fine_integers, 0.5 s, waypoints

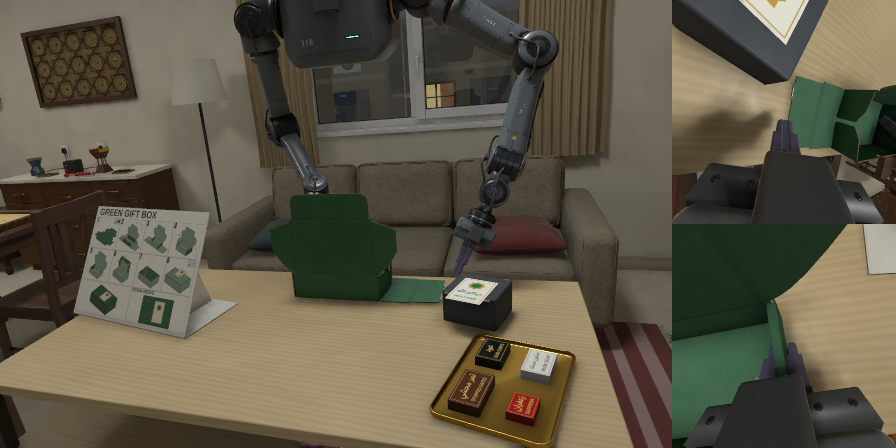R 341 -64 24, 57 0 -82, -1 -100 0, 13. L 302 343 57, 34 -42 -84, 0 -90 44, 0. Base. Camera 1462 448 545, -90 -32 -29, -31 95 -10
34116,-6383,2449,29986,-136,9313,1331,30238,34281,5735,26471,1036,4725,0,0,0,0

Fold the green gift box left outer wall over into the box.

34080,-6527,2465,30866,-644,9667,404,30329,33226,2217,26474,1037,4721,0,-3,6,-2
